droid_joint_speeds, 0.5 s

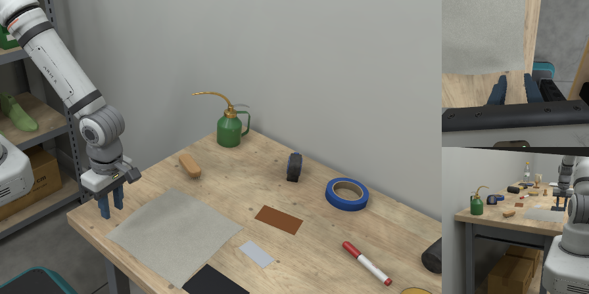R joints 74 24 116 0 41 8, 184 -446 81, 0 1 -100, -99 -13 0, 30. Torso joints 545. Camera -229 -1118 781, 63 54 -57, 67 -74 4

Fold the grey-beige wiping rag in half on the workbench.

[0.02, 0.10, 0.00, 0.00, -0.11, 0.01, 0.73, 0.000]
